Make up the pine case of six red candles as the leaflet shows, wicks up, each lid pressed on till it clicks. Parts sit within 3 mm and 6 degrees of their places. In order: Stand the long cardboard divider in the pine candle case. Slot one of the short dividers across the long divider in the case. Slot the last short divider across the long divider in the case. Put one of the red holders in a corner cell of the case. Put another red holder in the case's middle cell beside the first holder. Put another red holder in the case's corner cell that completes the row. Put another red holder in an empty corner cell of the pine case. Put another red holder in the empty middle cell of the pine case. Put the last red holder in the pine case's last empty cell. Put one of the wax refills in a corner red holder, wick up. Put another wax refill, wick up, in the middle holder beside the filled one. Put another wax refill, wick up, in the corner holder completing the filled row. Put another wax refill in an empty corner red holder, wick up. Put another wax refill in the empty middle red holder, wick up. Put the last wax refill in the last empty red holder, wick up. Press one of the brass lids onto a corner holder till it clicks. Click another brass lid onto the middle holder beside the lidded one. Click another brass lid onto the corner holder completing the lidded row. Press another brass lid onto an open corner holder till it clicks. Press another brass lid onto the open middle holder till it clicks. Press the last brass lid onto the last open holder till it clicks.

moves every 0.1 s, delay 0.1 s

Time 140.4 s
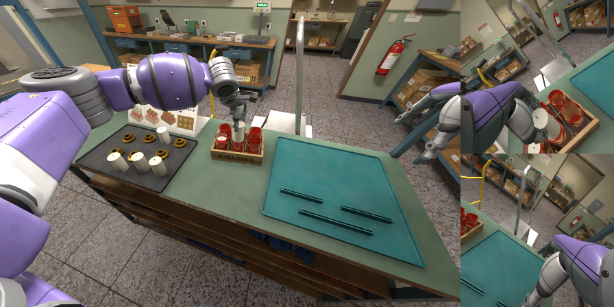C545 R595549311500600500533500594096t515488623i521606624m504606625r487607622e621521223 L507583368502600499468500405038t515481624i524427625m506428625r489458556e429531315

L500523500
L500521500
L500516499
L500510500e501501501
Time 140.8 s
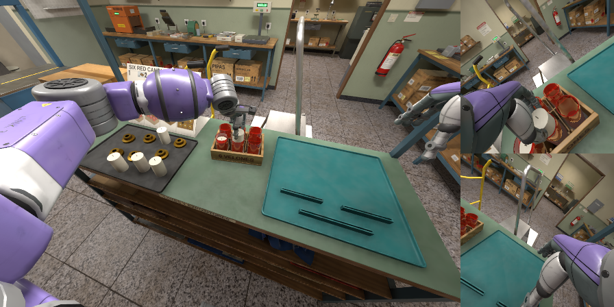C545 R595549311500600500533500594096t515488623i521606624m504606625r487607622e621521223 L507592368502600499468500405038t515481624i524428625m506428625r489458556e429536315

L500506500
L500502500
hold
hold
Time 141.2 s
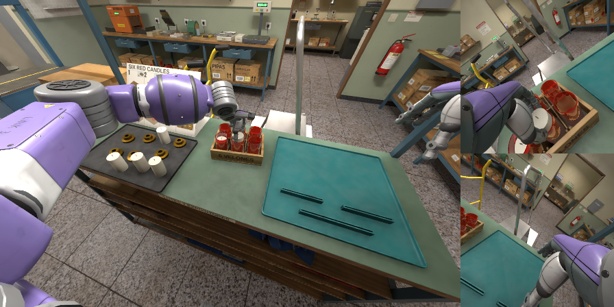C545 R594548311500600500533500595096t515488623i521606624m504606625r487607622e621521223 L507595368502600500468500405038t515481624i524428625m506428625r489458556e429536315

hold
L500500500t500493499i500503499m500503499
Lt499500500i500501500m500501500
Lt500501500i500499500m500499500
L500500500t500502500i500498500m500498500
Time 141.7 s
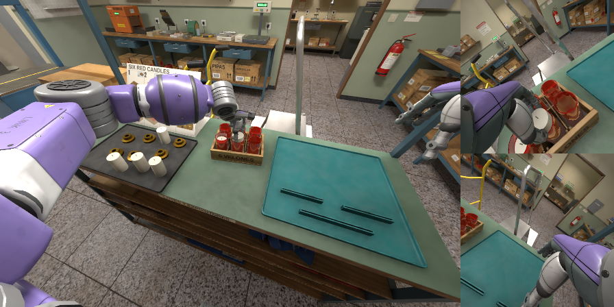C545 R595548311500600500533500594096t515488623i521606624m504606625r487607622e621521223 L507595368502600500468500405041t514483624i524427626m506427625r489458556e429536315

Li500497500m500497500
Lt500502500i500497500m500497500
Lt500507500i500492500m500492500r500501504
Li500492500m500492500r501502506
